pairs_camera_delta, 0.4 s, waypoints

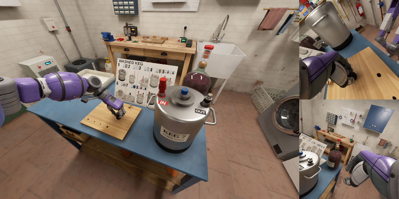R 405 4 191, -25 51 83, 21 -80 56, 20, tips 15 29 125, 24 64 125, 6 64 125, -10 40 66. L -193 95 607, 0 74 68, -97 -17 19, 16, tips 16 -32 124, 24 -63 125, 7 -63 125, -10 -40 63. Base. Head 18 43. Camera 524, 0 -74 -68

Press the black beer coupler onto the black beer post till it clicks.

R: grip=-1 thumb thumb_x=+0 thumb_y=+0 thumb_z=+0 index index_x=+0 index_y=+0 index_z=+0 middle middle_x=+0 middle_y=+0 middle_z=+0 ring ring_x=+0 ring_y=+0 ring_z=+0 | L: position x=+0 y=-14 z=-13 grip=-15 thumb thumb_x=+3 thumb_y=-26 thumb_z=-10 index index_x=-2 index_y=+14 index_z=-4 middle middle_x=-1 middle_y=+13 middle_z=-6 ring ring_x=+0 ring_y=+0 ring_z=-4 | base forward=+0 left=+0 turn_left=+0.0
